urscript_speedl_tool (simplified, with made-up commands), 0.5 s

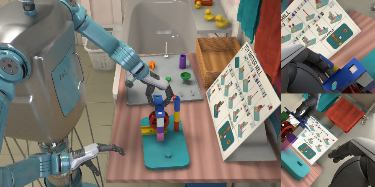R -138 831 755, 64 74 19, 71 -67 21, 96, tips 15 -12 123, 21 106 124, 4 106 125. L 40 767 986, 1 100 0, -100 1 -5, 29, tips 15 -25 124, 21 -69 125, 4 -70 125. Base. Camera 930, -2 59 81, 100 4 0

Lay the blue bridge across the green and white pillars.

right: speedl(in_tool([0.000, 0.000, 0.000, 0.00, 0.00, 0.00]), a=5)
right: rq_move(0)
right: set_thumb([0.000, 0.000, 0.000])
right: set_index([0.000, 0.000, 0.000])
right: set_middle([0.000, 0.000, 0.000])
left: speedl(in_tool([0.001, 0.001, 0.014, 0.00, 0.00, 0.00]), a=5)
left: rq_move(217)
left: set_thumb([0.000, 0.000, 0.000])
left: set_index([0.000, 0.000, 0.000])
left: set_middle([0.000, 0.000, 0.000])
set_base([0.000, 0.000, 0.000])
